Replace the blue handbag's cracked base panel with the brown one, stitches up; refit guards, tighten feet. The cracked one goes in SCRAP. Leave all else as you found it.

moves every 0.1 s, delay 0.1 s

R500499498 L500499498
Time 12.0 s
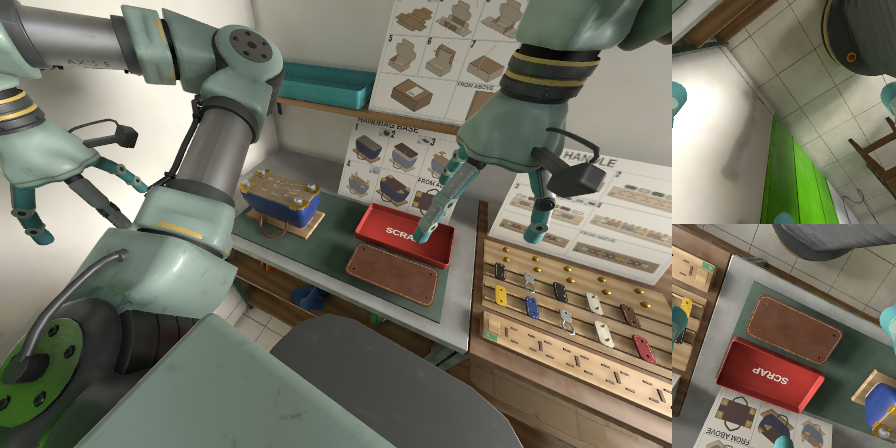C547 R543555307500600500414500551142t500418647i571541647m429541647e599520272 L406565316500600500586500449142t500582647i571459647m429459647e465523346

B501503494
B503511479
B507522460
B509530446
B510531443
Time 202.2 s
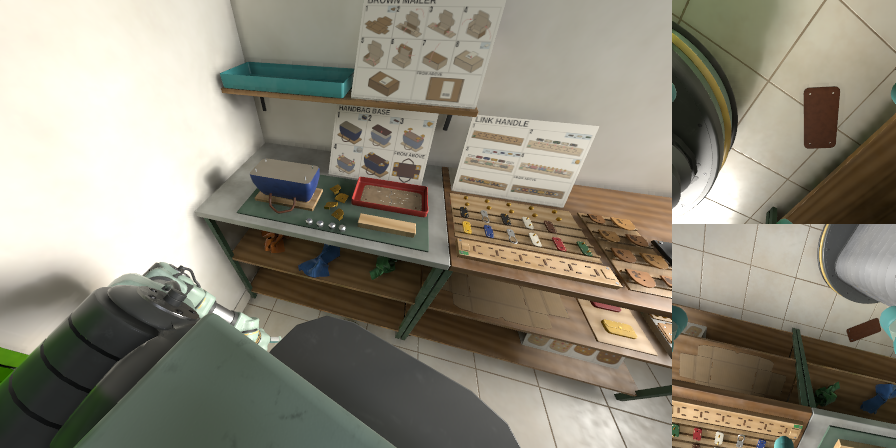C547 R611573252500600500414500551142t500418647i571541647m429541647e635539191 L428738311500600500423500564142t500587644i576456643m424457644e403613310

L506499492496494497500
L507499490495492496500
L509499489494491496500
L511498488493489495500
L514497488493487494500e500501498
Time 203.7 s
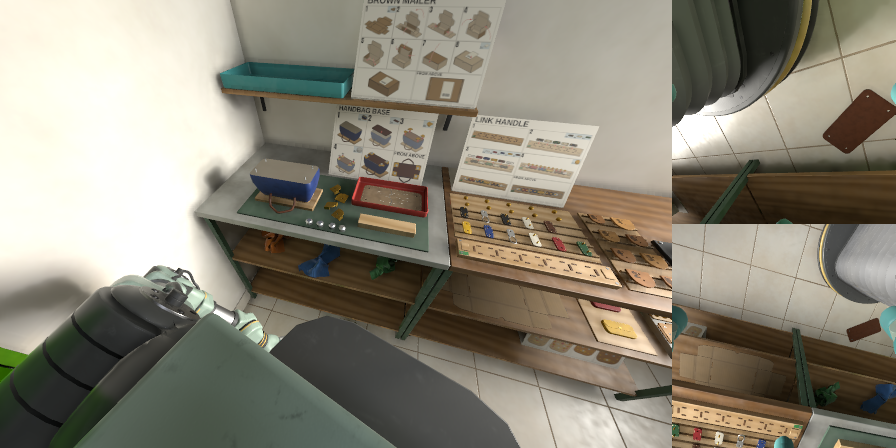C547 R611573252500600500414500551142t500418647i571541647m429541647e635539191 L448734301533593484406534505142t500587644i576456643m424457644e402614309

L521492513496471492500e497502495
L519492517496470492500e497502495
L516493520497469493500e498501497
L511494523497468495500e498501496
L507495525498468496500
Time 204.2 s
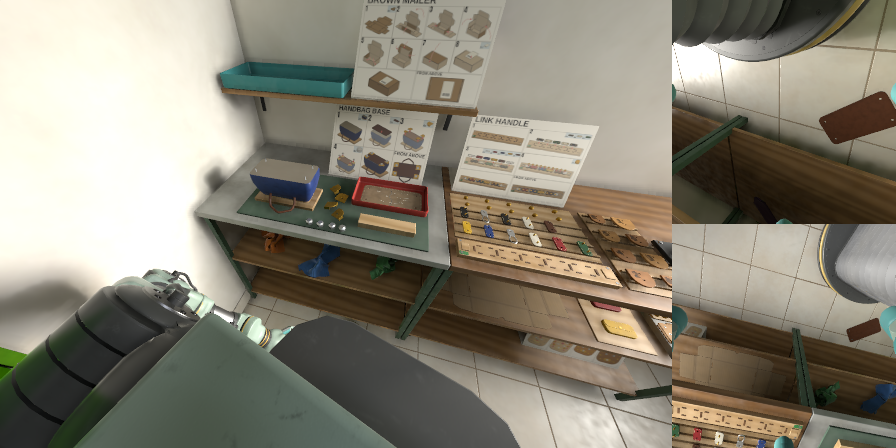C547 R611573252500600500414500551142t500418647i571541647m429541647e635539191 L457731308547588495416543467142t500587644i576456643m424457644e401615307

L502497526498467498500
L498498525498468499500e498502496
L492500525497468501500e498501497
L488501523497468502500e497502495
L483503520496468503500e498501496
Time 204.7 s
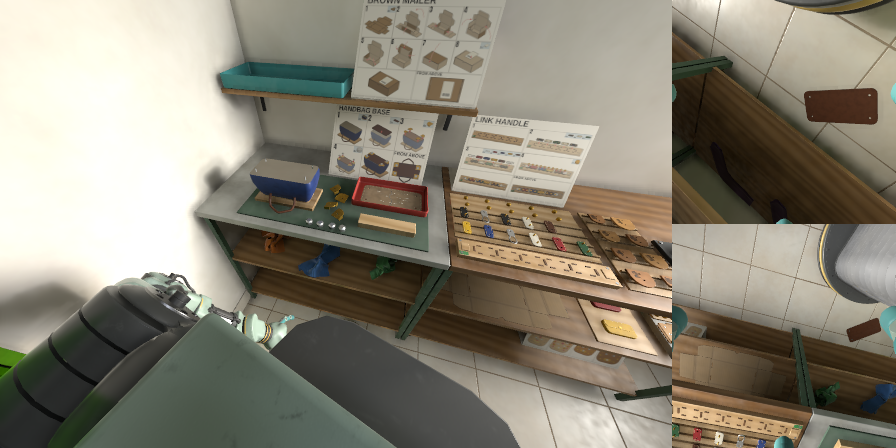C547 R611573252500600500414500551142t500418647i571541647m429541647e635539191 L457731318547587513439542433142t500587644i576456643m424457644e401615305

L480504517496469504500e499501496
L477506513495470505500e499501497
L475506509494471506500e499501497
L474507504493472507500e499502497
L474506501492474508500e499501497
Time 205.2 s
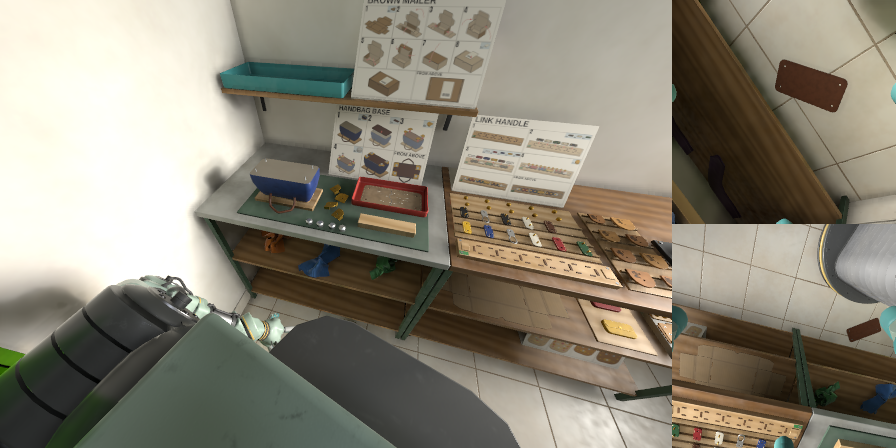C547 R611573252500600500414500551142t500418647i571541647m429541647e635539191 L449733325533591524470534411142t500587644i576456643m424457644e400616304

L474507497492475508500
L475506493491477508500
L477506489491478507500e499501498
L478505487490480507500e499501498
L480504485490482506500e498501496
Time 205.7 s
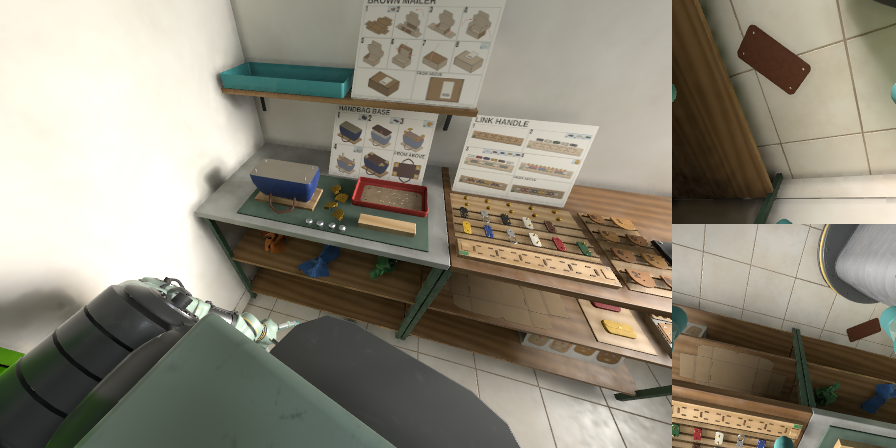C547 R611573252500600500414500551142t500418647i571541647m429541647e635539191 L438736323516596521498522402142t500587644i576456643m424457644e399616303

L483503484490483506500e499501497
L485502484490485505500e500501498
L487502484491486505500
L489501484491488504500
L491500485492489504500
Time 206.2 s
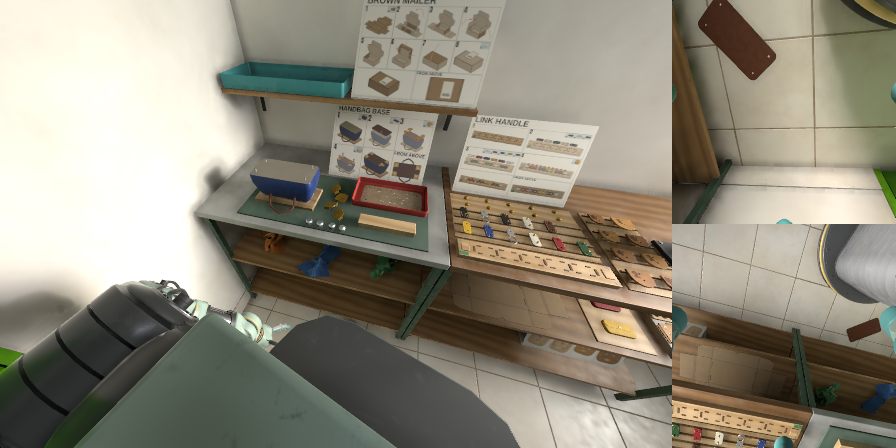C547 R611573252500600500414500551142t500418647i571541647m429541647e635539191 L431738316504599509520508402142t500587644i576456643m424457644e398616301

L493500487493491503500e500501499
L494499489494492502500
L495499490495494502500
L497499492496496501500
L498499495498497501500
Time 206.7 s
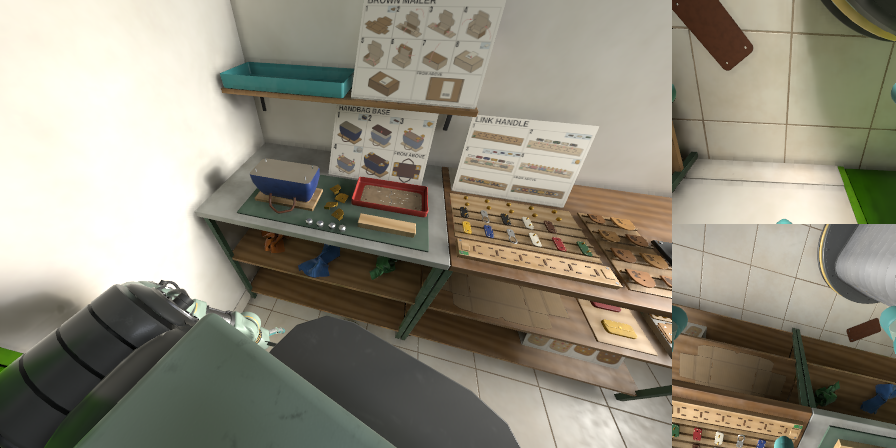C547 R611573252500600500414500551142t500418647i571541647m429541647e635539191 L429738312500600501530501404142t500587644i576456643m424457644e398616301

hold
hold
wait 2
R499500499 L500501499
R499504499e500504501 L500504499e500505500
R499508499e500509501 L500508499e500510500
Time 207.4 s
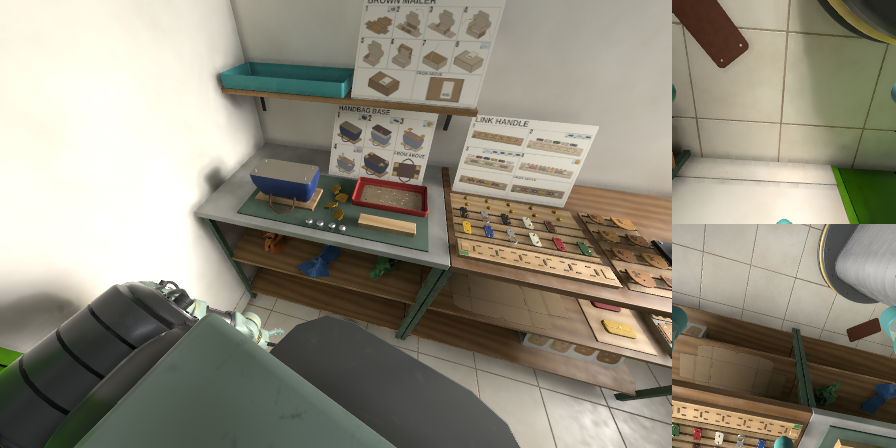C547 R611573252500600500414500551142t500418647i571541647m429541647e635539191 L428738311500600500531500405142t500587644i576456643m424457644e398617301

R500513499e500515501 L500513499e500515500
R500517499e500519502 L500517500e500519500
R500522500e500523501 L499522500e500523500
R499527499e500527501 L500527500e501528500
R499531499e500530501 L500531499e502531500
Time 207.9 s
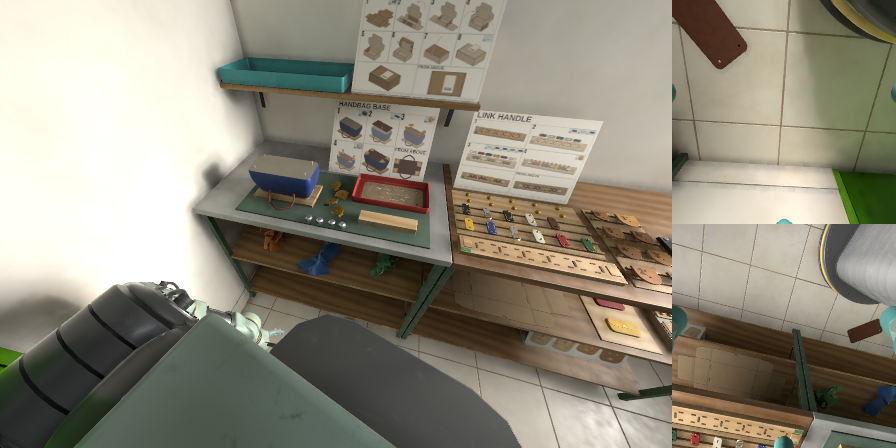C547 R611574252500600500414500551142t500418647i571541647m429541647e635540191 L428738311500600500531500405142t500587644i576456643m424457644e398617301

R499533499e500532500 L500533499e504533500
R499531499e500531501 L500531500e503531500
R499530499e500530501 L500530500e503530500
R500526499e500528501 L500526500e500528500
R500526499e500527501 L500526500e500528500
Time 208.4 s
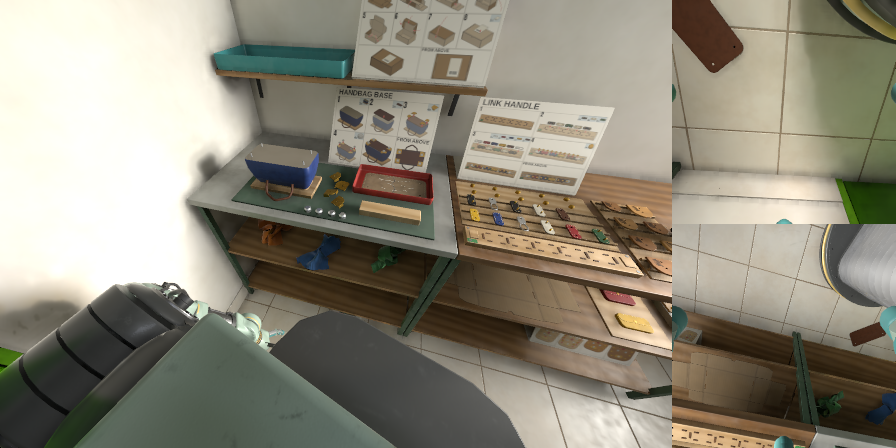C547 R611575252500600500414500551142t500418647i571541647m429541647e635540190 L428740311500600500531500405142t500587644i576456643m424457644e399618300

R500526499e500527501 L499526500e500528500
R499526499e500527501 L499526500e500527501
R499527499e500528501 L500527499e501528501
R499526499e500528501 L500527499e500528501
R499527499e500529501 L500528499e501529500
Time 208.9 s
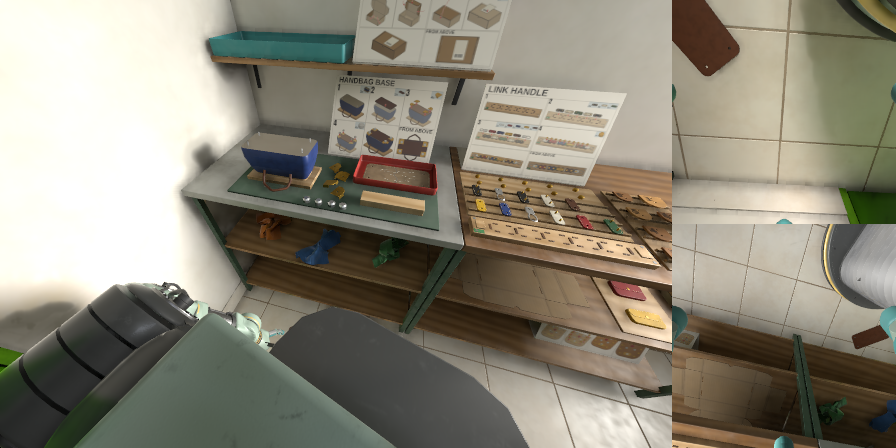C547 R611575252500600500414500551142t500418647i571541647m429541647e635540190 L428740311500600500531500405142t500587644i576456643m424457644e399618300

R499527499e500528501 L500527500e500529500
R500527500e500528502 L500527500e500528500
R500528500e500528501 L500528500e501529500
R500527500e500528501 L500528500e501529500
R499527499e500528501 L500527500e500528500
